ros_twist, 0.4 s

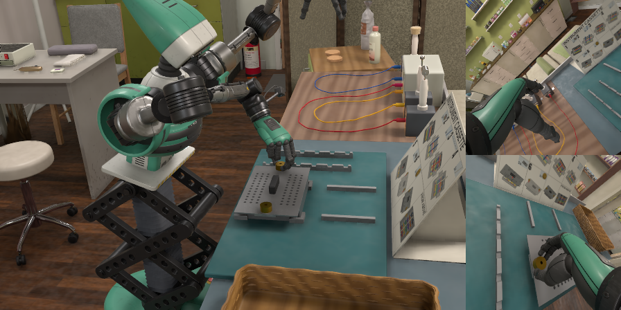R 444 -53 72, 0 -1 -100, 87 -49 0, 27, tips 16 24 124, 24 67 125, 5 64 125, -10 42 56, -22 42 51. L 481 282 409, 0 0 -100, -100 0 0, 96, tips 15 12 123, 21 -106 124, 4 -106 125, -13 -107 122, -28 -104 102. Base. Camera 894 -1366 765, -37 82 -43, 92 38 -8

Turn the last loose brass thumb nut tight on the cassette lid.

right_twist: {linear: {x: 0.000, y: 0.000, z: -0.002}, angular: {x: 0.01, y: 0.02, z: 2.03}}
right_gripper: {position: 0.037}
right_thumb: {thumb_x: -0.002, thumb_y: -0.015, thumb_z: 0.000}
right_index: {index_x: 0.000, index_y: 0.011, index_z: 0.000}
right_middle: {middle_x: 0.002, middle_y: 0.019, middle_z: 0.000}
right_ring: {ring_x: 0.001, ring_y: -0.004, ring_z: 0.016}
right_little: {little_x: 0.001, little_y: -0.006, little_z: 0.013}
left_twist: {linear: {x: 0.000, y: 0.000, z: 0.000}, angular: {x: 0.00, y: 0.00, z: 0.00}}
left_gripper: {position: 0.096}
left_thumb: {thumb_x: 0.000, thumb_y: 0.000, thumb_z: 0.000}
left_index: {index_x: 0.000, index_y: 0.000, index_z: 0.000}
left_middle: {middle_x: 0.000, middle_y: 0.000, middle_z: 0.000}
left_ring: {ring_x: 0.000, ring_y: 0.000, ring_z: 0.000}
left_little: {little_x: 0.000, little_y: 0.000, little_z: 0.000}
cmd_vel: {linear: {x: 0.000, y: 0.000}, angular: {z: 0.000}}
